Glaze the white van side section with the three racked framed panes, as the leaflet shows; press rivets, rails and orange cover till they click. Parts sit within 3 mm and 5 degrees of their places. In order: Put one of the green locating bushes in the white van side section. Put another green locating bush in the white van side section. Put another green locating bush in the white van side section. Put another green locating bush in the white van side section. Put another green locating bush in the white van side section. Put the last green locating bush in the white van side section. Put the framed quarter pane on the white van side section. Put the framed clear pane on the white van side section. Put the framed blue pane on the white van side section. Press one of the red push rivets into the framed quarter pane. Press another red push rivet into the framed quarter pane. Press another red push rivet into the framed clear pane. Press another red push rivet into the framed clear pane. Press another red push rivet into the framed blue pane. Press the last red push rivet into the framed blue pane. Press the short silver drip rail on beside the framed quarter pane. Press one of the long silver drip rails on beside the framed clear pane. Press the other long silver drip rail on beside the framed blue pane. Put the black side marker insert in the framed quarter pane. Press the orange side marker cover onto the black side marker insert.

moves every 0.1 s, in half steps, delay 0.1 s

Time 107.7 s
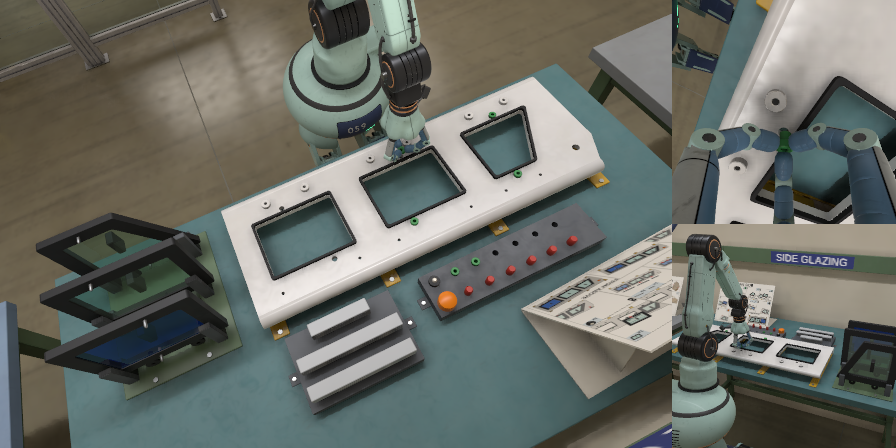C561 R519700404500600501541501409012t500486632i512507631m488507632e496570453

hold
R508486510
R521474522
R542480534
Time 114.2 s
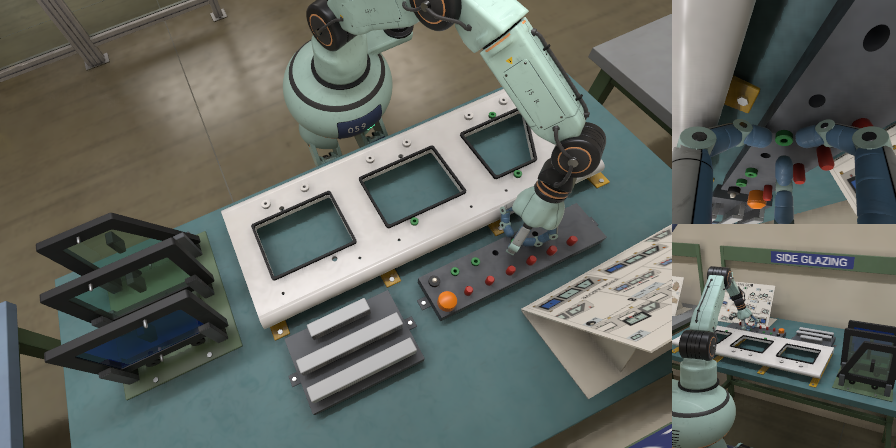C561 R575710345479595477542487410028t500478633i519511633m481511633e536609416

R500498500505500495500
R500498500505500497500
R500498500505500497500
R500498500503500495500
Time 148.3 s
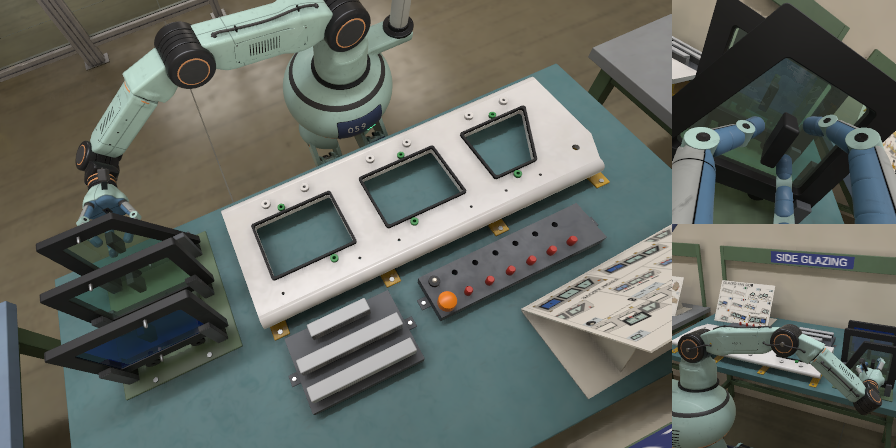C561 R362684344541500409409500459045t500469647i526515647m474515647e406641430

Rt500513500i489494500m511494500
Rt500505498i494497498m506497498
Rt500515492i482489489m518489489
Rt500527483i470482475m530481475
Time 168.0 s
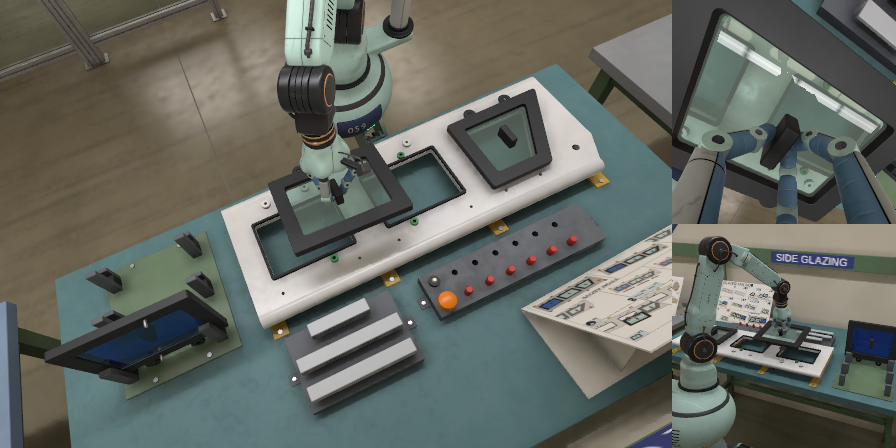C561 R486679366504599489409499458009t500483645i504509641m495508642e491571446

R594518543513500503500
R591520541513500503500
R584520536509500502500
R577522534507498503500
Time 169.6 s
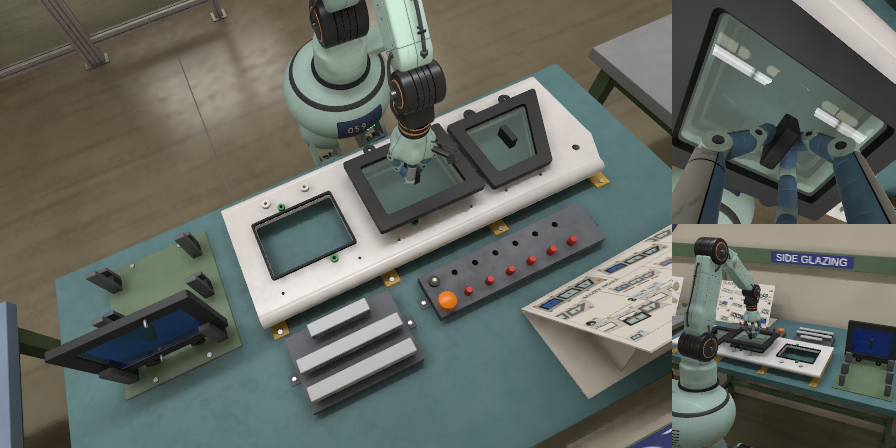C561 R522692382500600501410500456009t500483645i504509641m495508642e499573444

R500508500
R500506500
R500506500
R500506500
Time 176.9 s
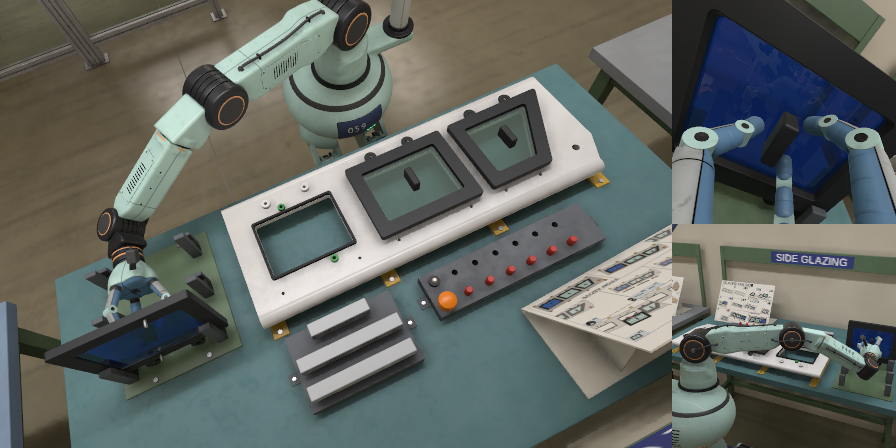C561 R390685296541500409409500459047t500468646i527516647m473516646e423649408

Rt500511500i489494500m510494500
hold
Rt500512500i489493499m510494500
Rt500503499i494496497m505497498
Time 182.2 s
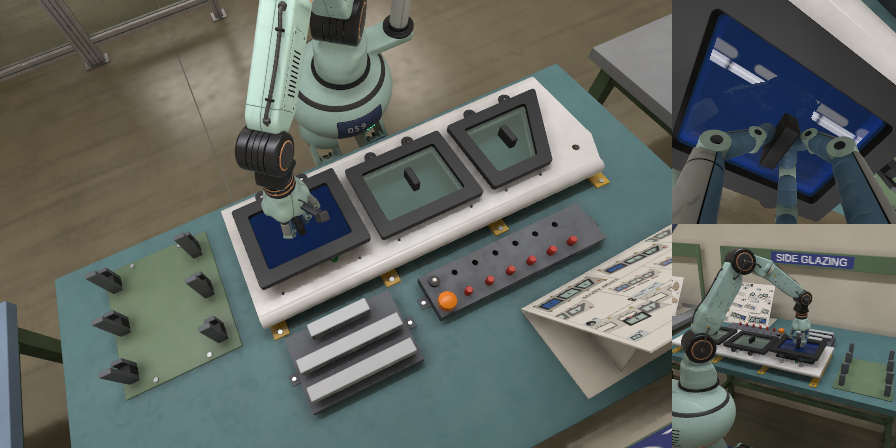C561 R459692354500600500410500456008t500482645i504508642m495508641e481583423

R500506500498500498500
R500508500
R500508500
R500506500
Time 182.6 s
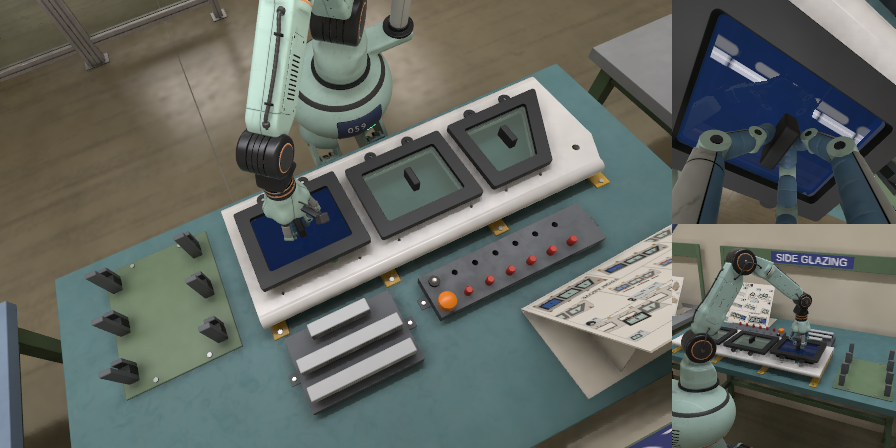C561 R459695353501600499410500456008t500482645i504508642m495508641e481583423

R502506502
R502506502
R500508500
R498508500
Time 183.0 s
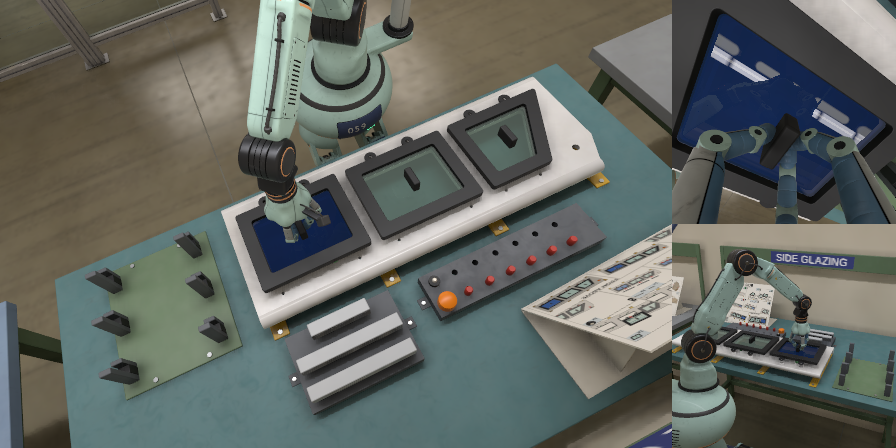C561 R459697353501600499410500456008t500482645i504508642m495508641e480584421

R500504500
hold
hold
R500496500
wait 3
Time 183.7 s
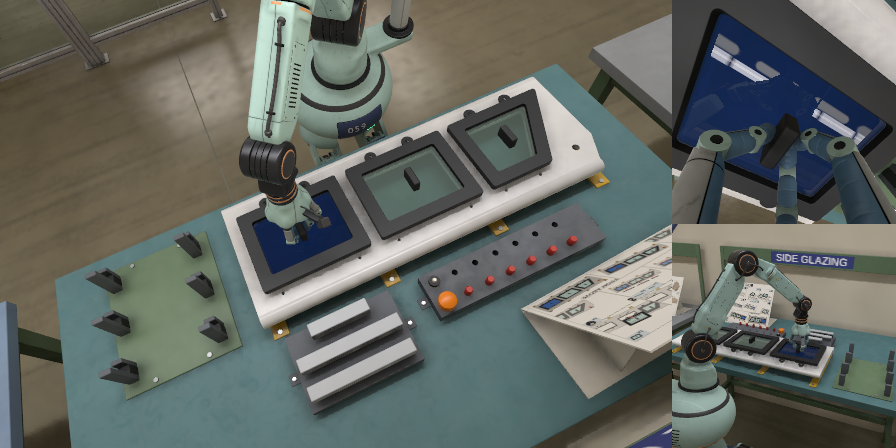C561 R459698353501600499410500456009t500482645i505508642m494508642e480584421

R500500500t500527483i477483478m523483479
Rt500511495i490492493m510493493
Rt500499500i501500500m499500500
Rt500497500i503501500m497501500
Rt500496500i505502500m495502500
Rt500488500i517506502m486506502
Rt500487501i521507504m483506504
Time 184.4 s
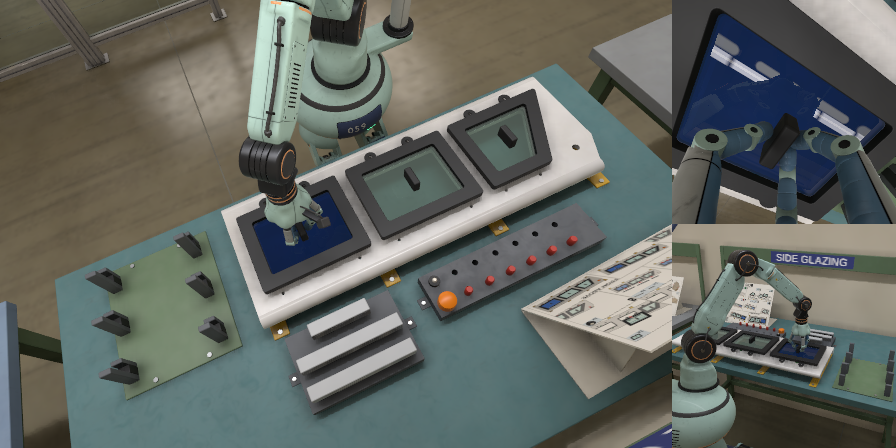C561 R459698353501600499410500456021t500476645i511511643m488511642e480584421

Rt500493501i517505503
Rt500499501i508502502m492502502
Rm496501501
hold
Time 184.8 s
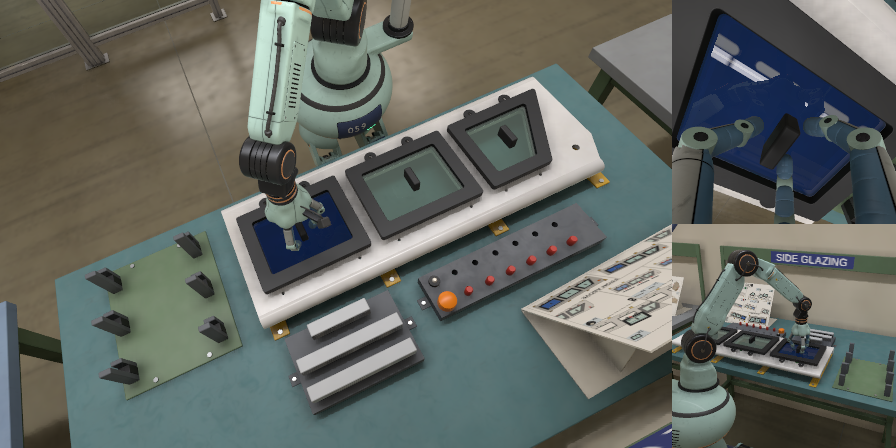C561 R459698353501600499410500456046t500469646i527516646m474516646e480584421

hold
R500498500
R500488500
R500476500
R500464502
R500456500
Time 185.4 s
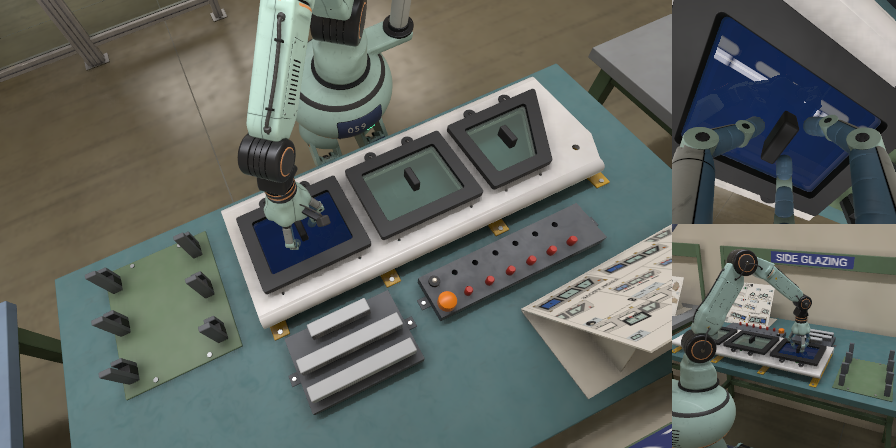C561 R459695353501600499410500456046t500469646i527516646m474516646e481583423

R500460500
R500470500
R500482500
hold
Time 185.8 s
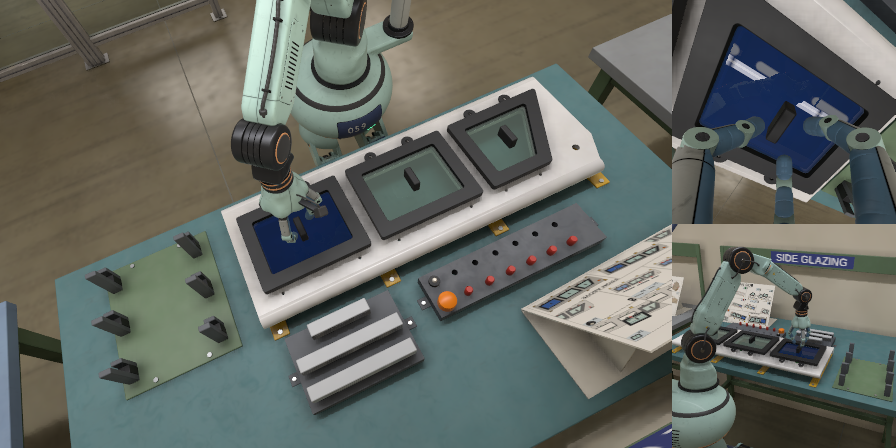C561 R459687353501600499410500456046t500469646i527516646m474516646e482581426

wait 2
Rt500494502i505503502m494503502
Rt500478505i519511505m481511505
Rt500463503i534519503m466519503
Rt500458498i537521498m463521498
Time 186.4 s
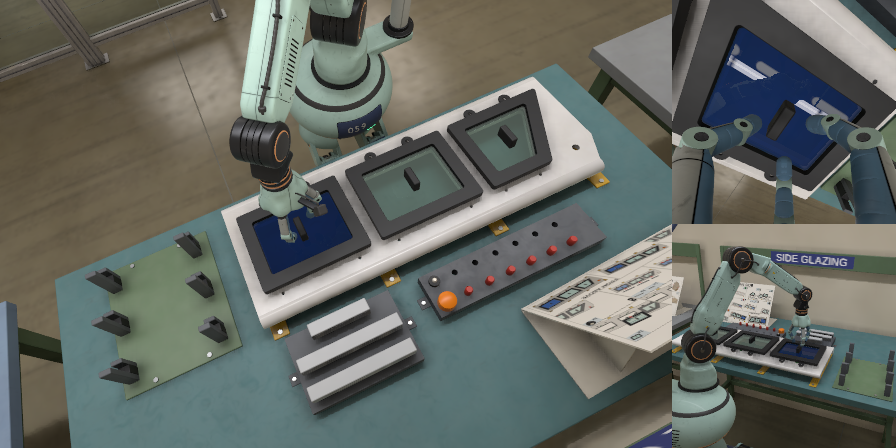C561 R459687353501600499410500456073t500455651i538522650m462522650e482581426

Rt500472496i527515496m473515496
Rt500485496i514508496m486508496
hold
hold
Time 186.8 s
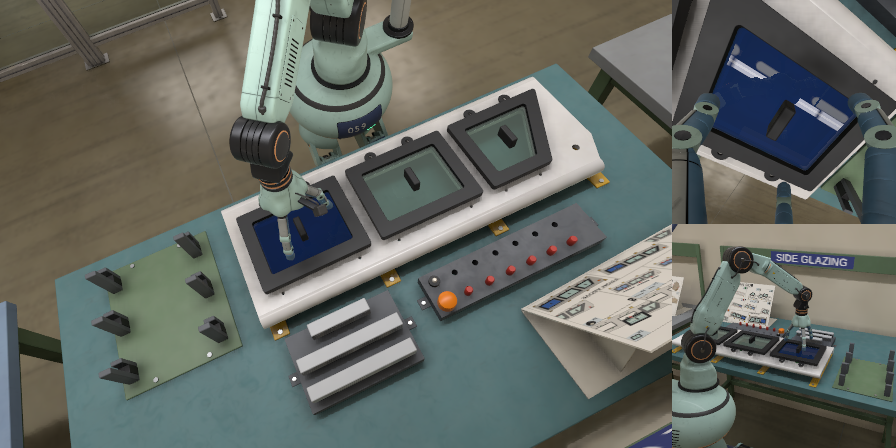C561 R459687353501600499410500456142t500420647i570540647m430540647e482581426

hold
R512500499500496500500t500508501i493496500m507496500
R527498500500490500500t500513500i490494500m510494500
R541498499500482500500i491495500m509495500
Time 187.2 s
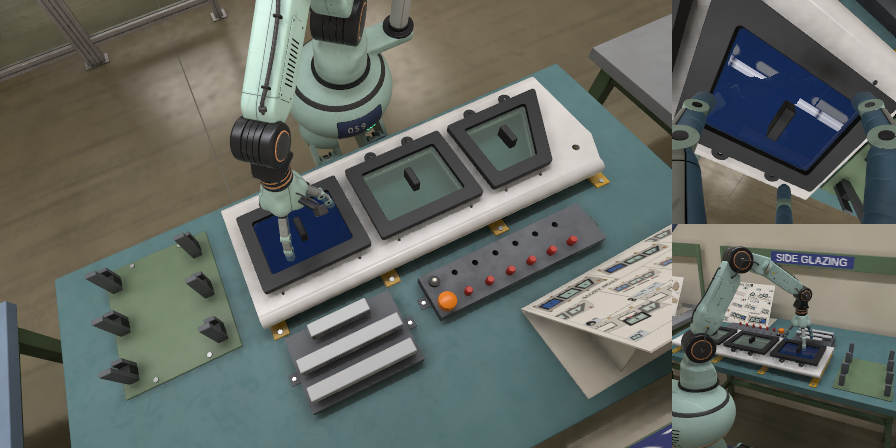C561 R461687353501600499411501454138t500423647i567538647m433538647e483580427

R549498499500478500500t500508499i491495499m509495499
R557496499500474500500t500505499i491495499m509495499
R562496501500472500500t500505500i491495500m509495500
R564498500500474500500t500506500i490494500m510494500
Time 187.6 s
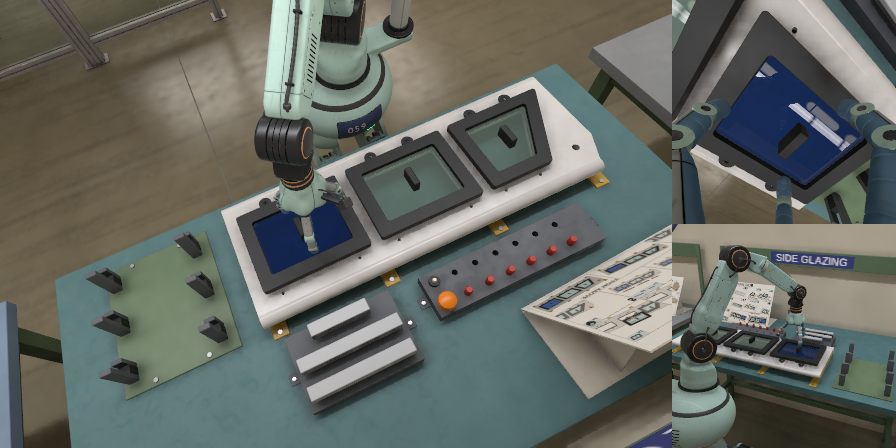C561 R472686353501600499421500439112t500434646i554531647m446531646e487579428

R563498498500474500500t500507500i489494500m511494500
R563498498502472500500t500508500i490494500m510494500
R564496500502472500500t500508500i490494498m510494498
R564496500500472500500t500508500i490494494m510494494
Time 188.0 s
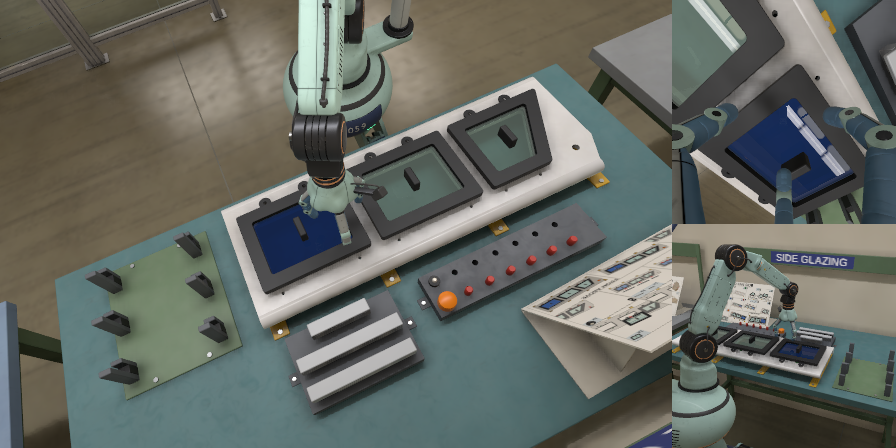C561 R486686353501600500435500424088t500443647i543525647m457525647e491579429

R562496501500472500500t500508500i490494490m510494490
R562498501500472498500t500508500i489494488m511494488
R564498500500474498500t500512495i490494492m510494492
R563498498500474500500t500512491i490494495m510494495
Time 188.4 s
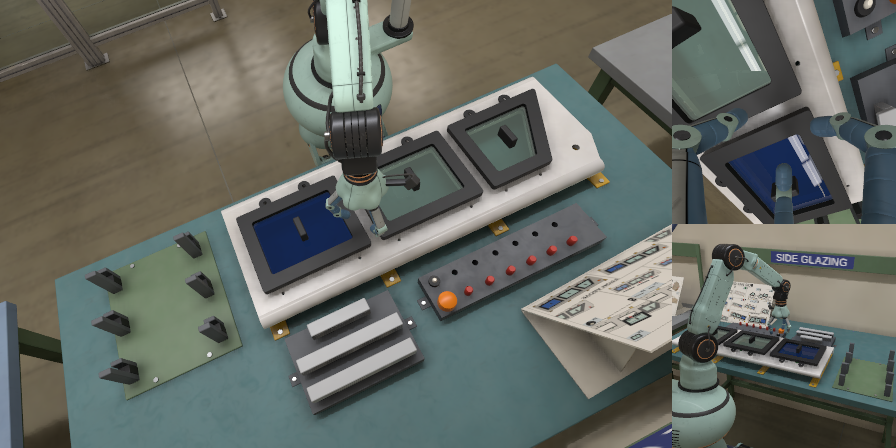C561 R500685353501600500452500412060t500453646i529517635m471517635e495579429

R563498498500472500500t500512489i492496499m508496499
R563498498500472500500t500512490
R564498500500472500500t500509494
R566500500502472500500t500507498i499499500m501499500
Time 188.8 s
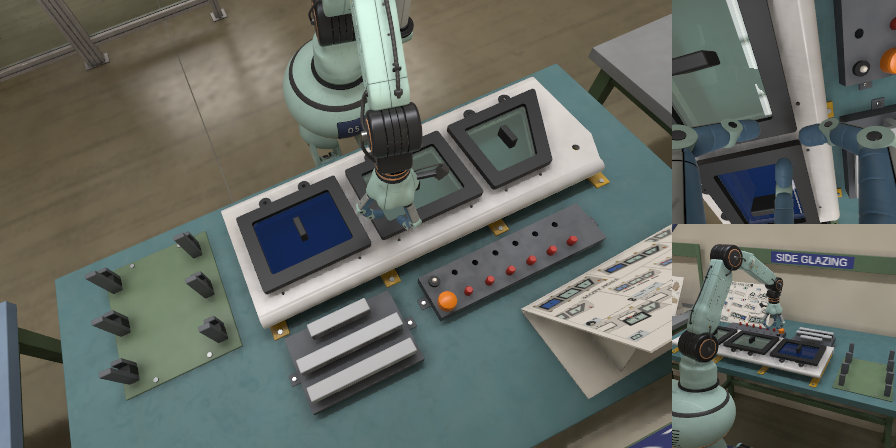C561 R513684353500600500471500404035t500470634i520512633m480512633e500581428

R565502498502472500500t500505500
R565502496500472498500t500502501
R565502498500474498500t500503500
R567504497500474500500
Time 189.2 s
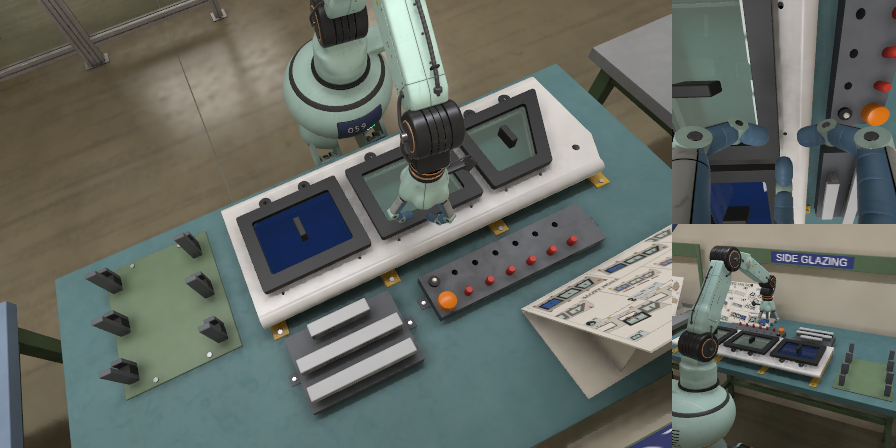C561 R527684352500600500492500400031t500475633i520511633m480511633e504583426

R567506497500472500500
R569506495500472500500
R569506495500472500500
R570508494500472498500
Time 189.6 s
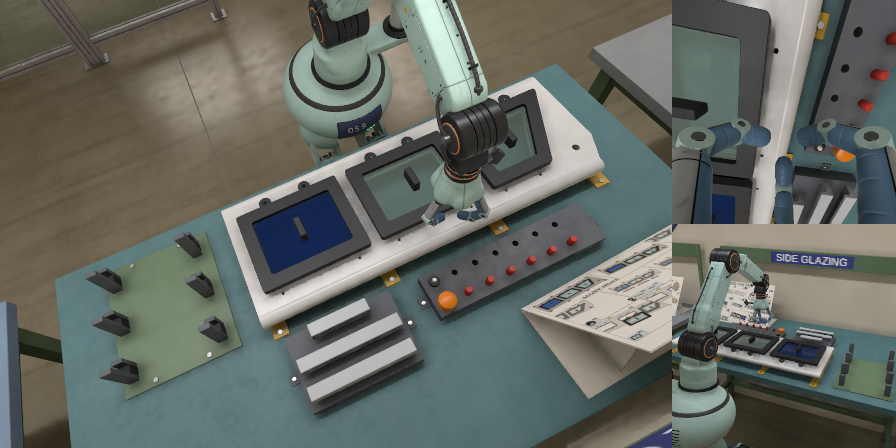C561 R542686352499600501512501401030t500477633i520511633m480511633e511587423

R570510492500472498500
R570512492500474500500
R572512492500474500500
R572512492500472498500
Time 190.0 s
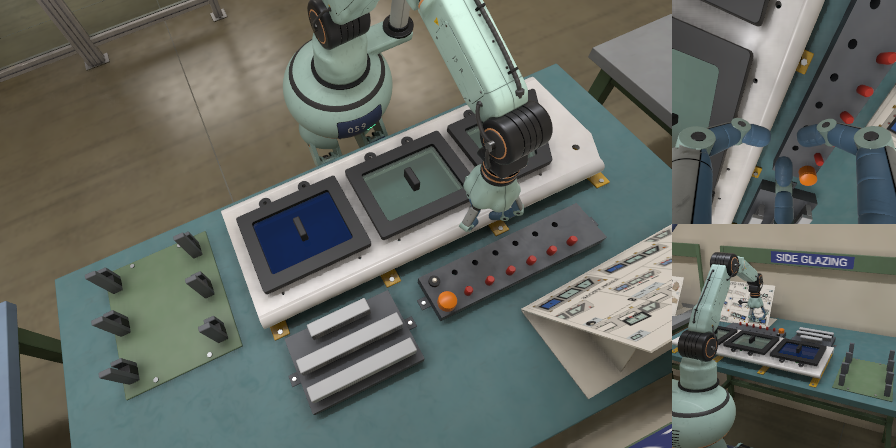C561 R557688350499600501533501405030t500477633i520511633m480511633e518593419

R572514492500472498500
R572514492500472498500
R574516492500472500500
R574516490500472498500
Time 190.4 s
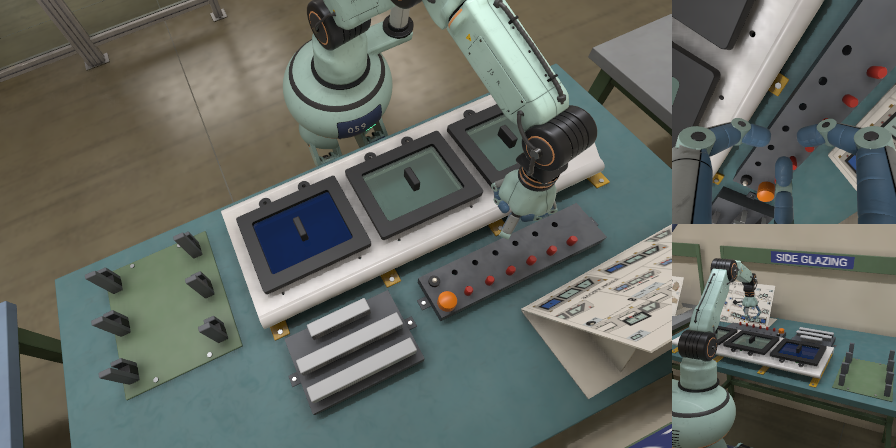C561 R573691348499600501552501414030t500477633i520511633m480511633e527602415

R574516490500472498500
R574516492498472498500
R572516492498474500500
R574518490500474500500
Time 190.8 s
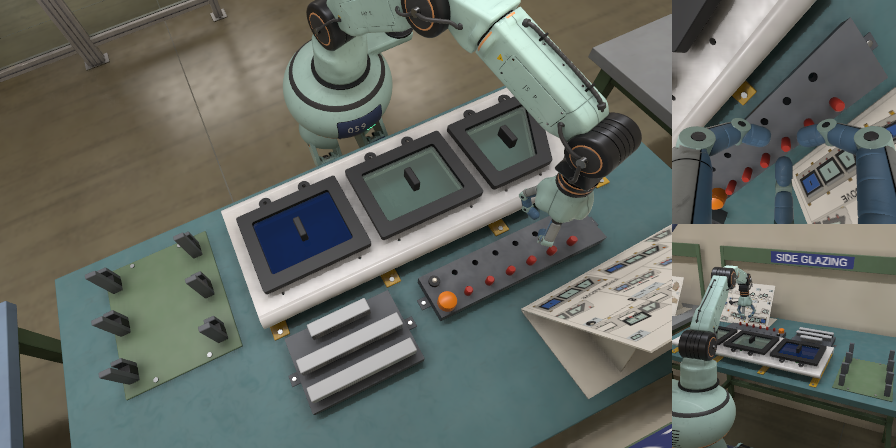C561 R589694346500600500568500427030t500477633i520511633m480511633e537615411

R569522489500474498500
R556532492500480498500
R538540496500486498500
R520544498500492500500
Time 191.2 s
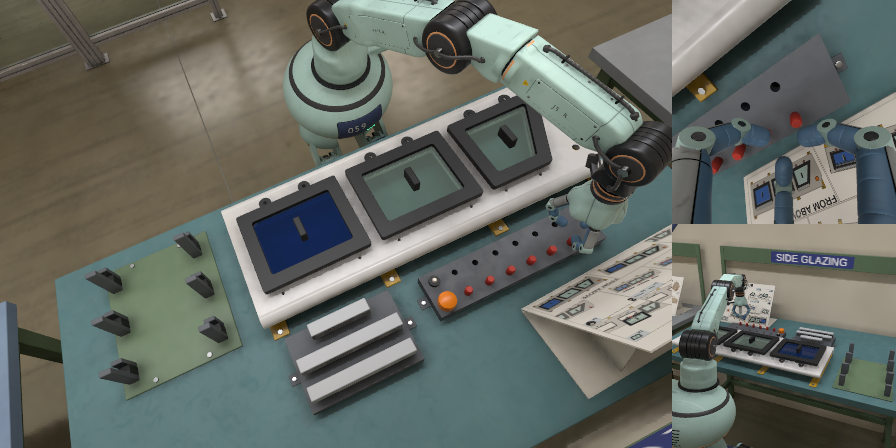C561 R602700345500600501580501439030t500477633i520511633m480511633e545633408

R508540498
R502534500
R500528500
R500516498
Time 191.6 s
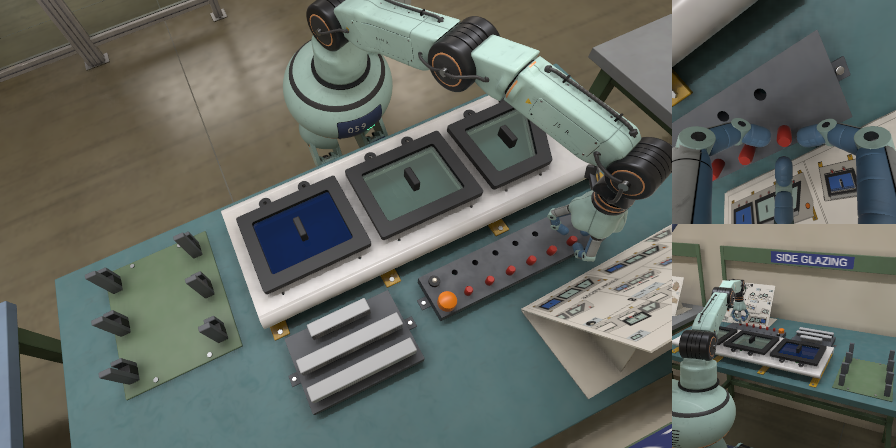C561 R604708345499600501581501441030t500477633i520511633m480511633e546637408

hold
R500500500
hold
hold
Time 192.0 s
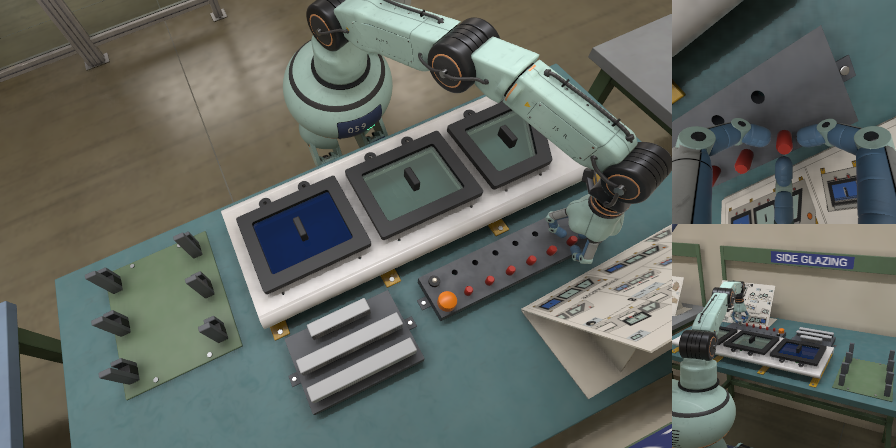C561 R604709345499600501581501441030t500477633i520511633m480511633e546638408

Rt500505500i495497500m505497500
hold
Ri495497500m505497500
Rt500504500i495497500m505497500
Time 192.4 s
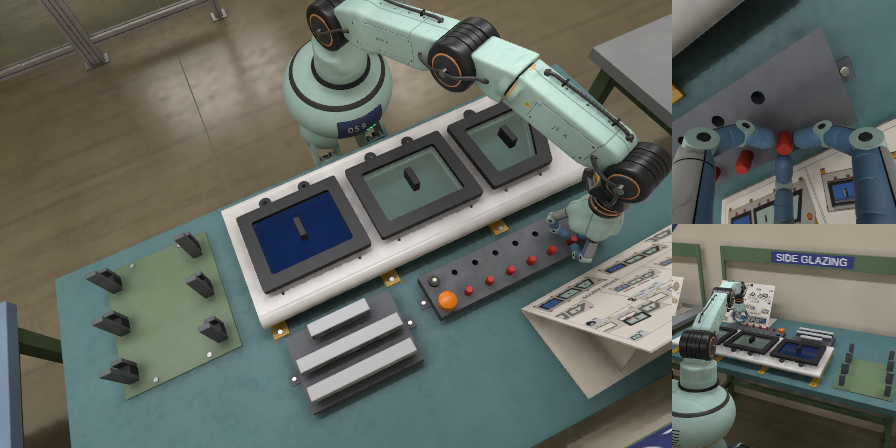C561 R604709345499600501581501441020t500482633i515509633m485509633e546637408

Rt500504500i495497500m505497500
Rt500504500i495497500m505497500
Rt500505499i499500499m501500499
Rt500503497i494497495m506497495
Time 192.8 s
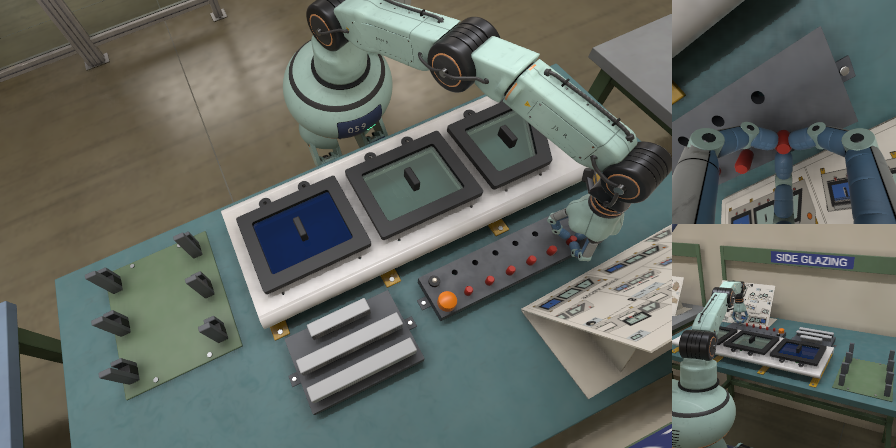C561 R604709345499600501581501441013t500485634i512507634m488507634e546637408

Rt500506494i489494491m511494491
Rt500508493i485491488m515491488
Ri486492490m513492490
hold
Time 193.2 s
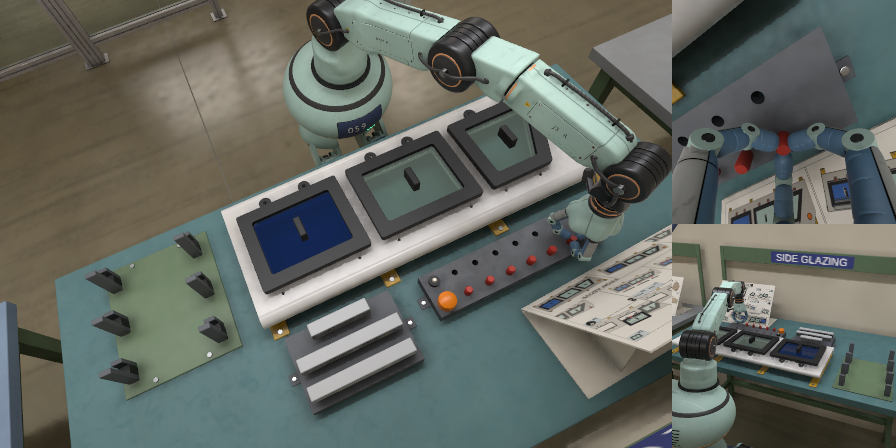C561 R604709344499600501581501441011t500486632i511506632m489506632e546638408

hold
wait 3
R500496500
R500480500
R498460502
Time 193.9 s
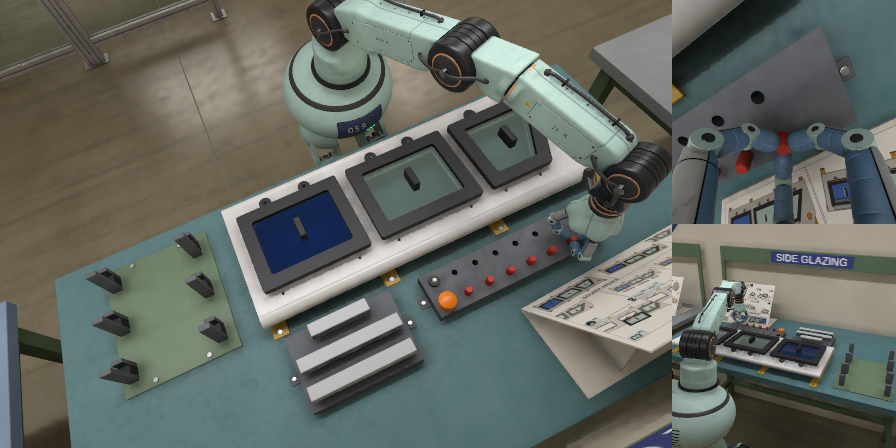C561 R604709344499600501581501441011t500486632i511506632m489506632e546637408

R494444512
R491436523
R485428542
R481430562
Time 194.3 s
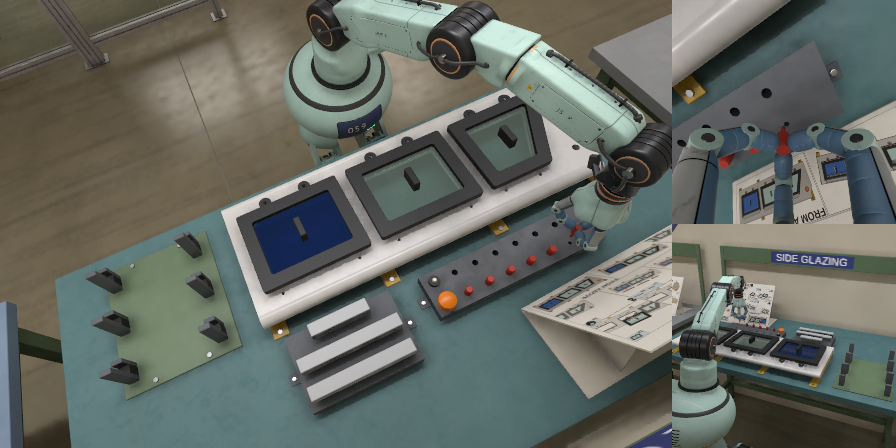C561 R603696348500600500581500441011t500486632i511506632m489506632e543622412

R480450582
R481474597500500500500
R484488602
R485492606
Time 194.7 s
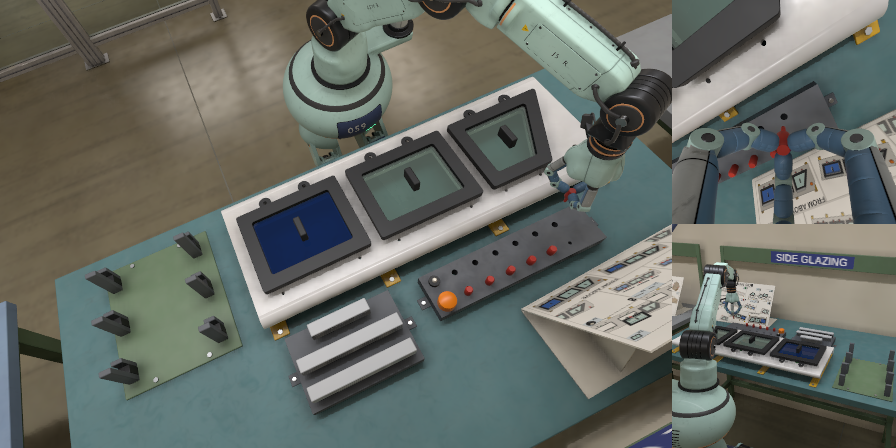C561 R599687366500600499581500441011t500486632i511506632m489506632e536600425

R484494604
R482494604
R482494604
R482494604
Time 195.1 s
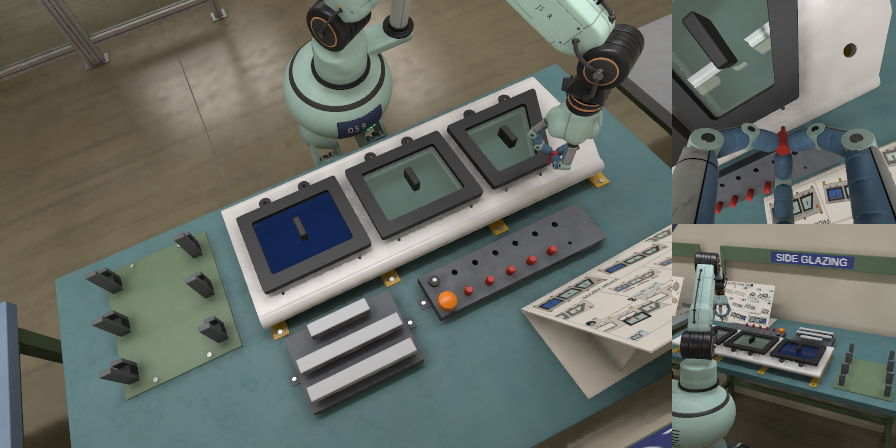C561 R595686389500600499581500441011t500486632i511506632m489506632e529587437

R484494604
R484494604
R484492604t500508495m514494490
R484494602
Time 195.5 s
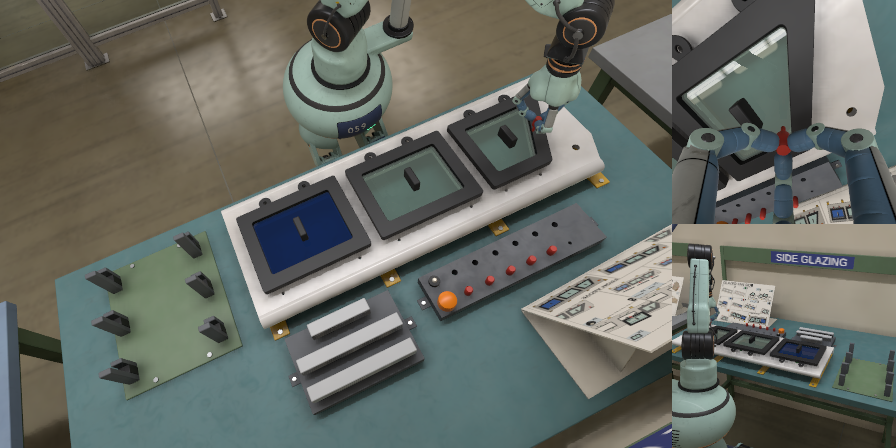C561 R591685411500600499581500441011t500486632i511506632m489506632e523579447

R482496602
R483502598
R484518584
R486536565
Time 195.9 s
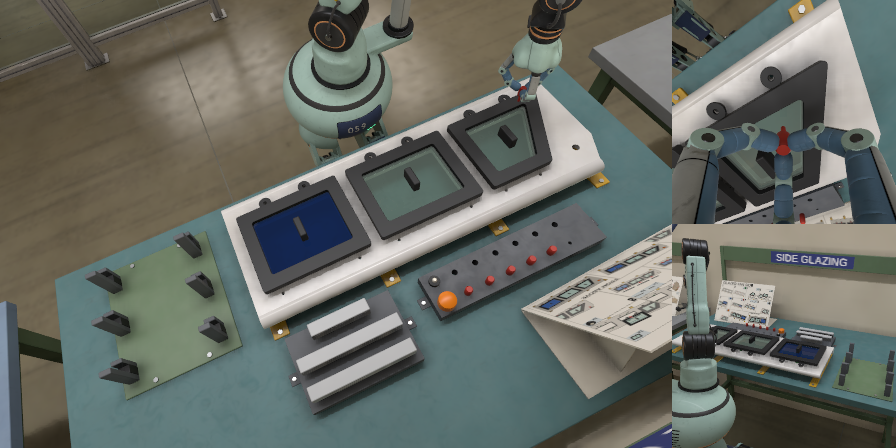C561 R588685433500600499581500441011t500486632i511506632m489506632e517574454

R489542541
R491538525
R494522512
hold
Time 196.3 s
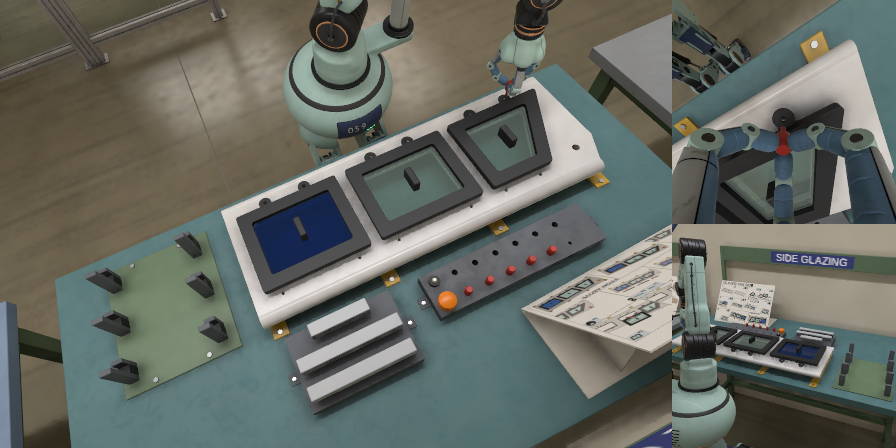C561 R585693441500600500581500441011t500486632i511506632m489506632e519575455

hold
R500500500
R500502500t500510494i485491487m515492488
R500506500t500512492i482490484m518491485
R502510500
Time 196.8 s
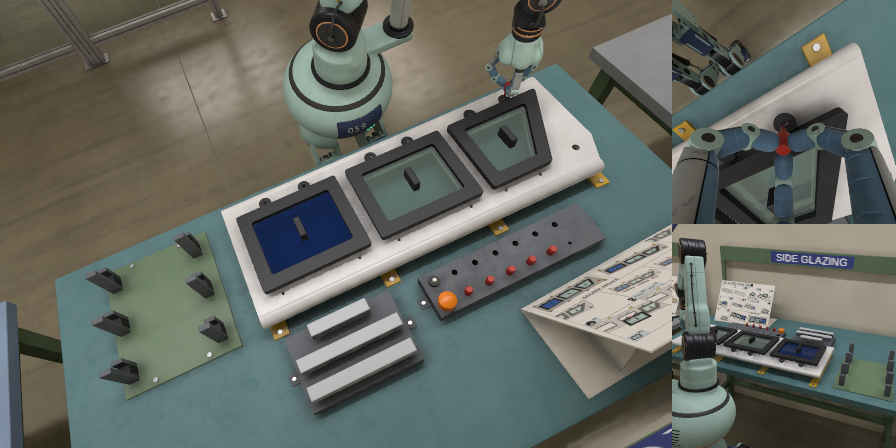C561 R585693441500600500581500441011t500486632i511506632m489506632e520575455

R502510500
R502510500i481489484m519490485
R500510500
R500512500
